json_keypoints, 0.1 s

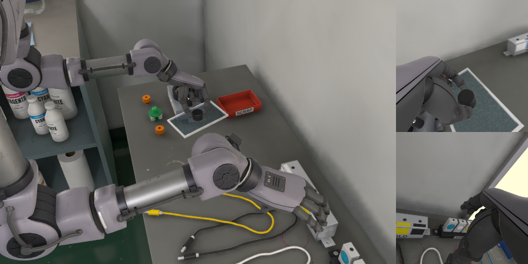R 494 -220 184, 30 -2 -95, 84 -47 27, 96, tips 15 -12 123, 26 105 124, 5 106 125, -16 106 122, -40 102 103. L 406 232 117, 4 -31 -95, -99 -14 0, 14, tips 14 -27 124, 22 -67 125, 5 -45 63, -12 -42 56, -28 -40 51. Base. Camera 207 -662 838, 16 73 -66, 97 -26 -5
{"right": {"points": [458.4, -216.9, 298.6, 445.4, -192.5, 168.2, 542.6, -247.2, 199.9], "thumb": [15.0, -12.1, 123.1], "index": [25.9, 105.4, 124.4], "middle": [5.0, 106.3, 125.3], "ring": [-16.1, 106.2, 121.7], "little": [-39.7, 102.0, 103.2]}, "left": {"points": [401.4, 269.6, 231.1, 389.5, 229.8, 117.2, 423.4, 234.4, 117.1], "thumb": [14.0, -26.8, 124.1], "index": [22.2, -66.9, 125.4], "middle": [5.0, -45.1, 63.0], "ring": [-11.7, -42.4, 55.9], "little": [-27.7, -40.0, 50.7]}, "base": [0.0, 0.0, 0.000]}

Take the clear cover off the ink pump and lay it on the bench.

{"right": {"points": [458.2, -216.7, 298.4, 445.1, -192.1, 168.1, 542.4, -246.9, 199.6]}, "left": {"points": [403.6, 263.3, 182.0, 396.5, 224.0, 68.4, 416.5, 225.6, 68.4], "thumb": [17.8, -43.1, 119.9], "index": [21.3, -51.2, 120.0], "middle": [5.0, -44.7, 63.3], "ring": [-11.6, -42.4, 55.8], "little": [-27.3, -39.3, 51.3]}, "base": [-0.1, 0.0, 0.000]}
